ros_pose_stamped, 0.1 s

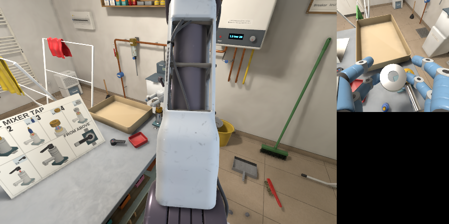R 610 -523 206, 75 -21 -63, -28 -96 -1, 70, tips 18 -43 147, 18 43 146, -18 31 146, -18 -30 146. Camera 194 112 643, 38 -73 -57, -89 -46 0
pose: {position: {x: 0.6105, y: -0.5229, z: 0.2059}, orientation: {x: 0.894, y: -0.128, z: 0.426, w: 0.055}}
gripper: {position: 0.0699}
thumb: {thumb_x: 0.0184, thumb_y: -0.0430, thumb_z: 0.1468}
index: {index_x: 0.0184, index_y: 0.0429, index_z: 0.1464}
middle: {middle_x: -0.0184, middle_y: 0.0305, middle_z: 0.1460}
ring: {ring_x: -0.0184, ring_y: -0.0298, ring_z: 0.1460}

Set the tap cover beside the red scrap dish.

pose: {position: {x: 0.5991, y: -0.4656, z: 0.2065}, orientation: {x: 0.893, y: -0.132, z: 0.425, w: 0.057}}
thumb: {thumb_x: 0.0184, thumb_y: -0.0432, thumb_z: 0.1468}
index: {index_x: 0.0184, index_y: 0.0432, index_z: 0.1464}
middle: {middle_x: -0.0184, middle_y: 0.0128, middle_z: 0.1412}
ring: {ring_x: -0.0184, ring_y: -0.0122, ring_z: 0.1411}
